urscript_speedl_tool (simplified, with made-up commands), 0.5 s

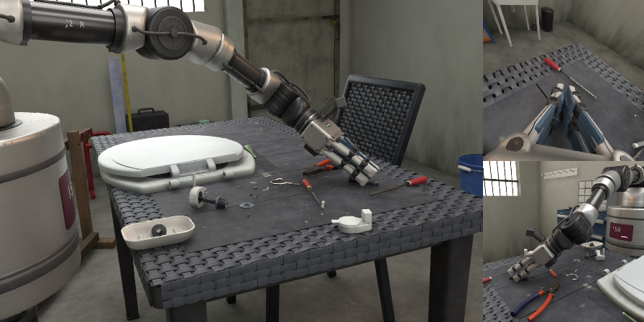R 258 326 1030, 69 62 -37, -47 0 -88, 7. Camera 356, -1 27 96, 100 5 0

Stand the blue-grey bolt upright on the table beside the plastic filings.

speedl(in_tool([0.021, 0.014, -0.024, -0.03, 0.00, 0.04]), a=5)
rq_move(255)
